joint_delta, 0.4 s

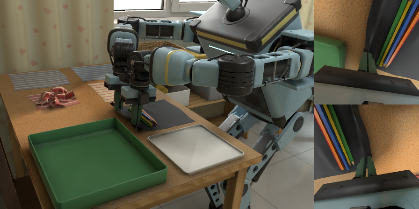R joints 126 31 -95 97 86 -82 -23, 560 -130 26, 10 1 -100, 100 -2 10, 7. L joints 125 11 -94 83 86 -84 -18, 562 6 25, 9 0 -100, -100 1 -9, 2. Torso joints 279. Base. Camera 1028 847 506, -50 -77 -40, -85 53 5

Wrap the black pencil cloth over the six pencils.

R515533494603414518581499 L523525485608421516592499
